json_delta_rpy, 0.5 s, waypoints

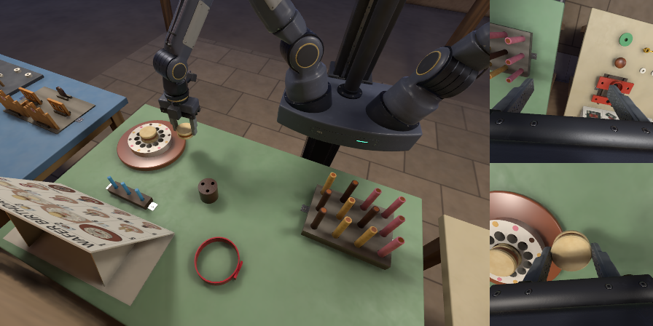R 300 -511 100, 0 0 -100, 0 100 0, 57. L 426 324 305, 0 0 -100, 0 100 0, 110. Base. Camera 813 -169 659, -61 -16 -78, -28 96 3

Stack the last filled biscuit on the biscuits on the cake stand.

{"right": {"position": {"x": 21.3, "y": -111.8, "z": 18.5}, "rotation": {"roll": -0.3, "pitch": 0.0, "yaw": 0.0}, "grip": 0.50}, "left": {"position": {"x": 0.1, "y": -0.2, "z": 0.1}, "rotation": {"roll": 0.0, "pitch": -0.1, "yaw": 0.0}}, "base": {"forward": 0.2, "left": 0.0, "turn_left": 0.0}}
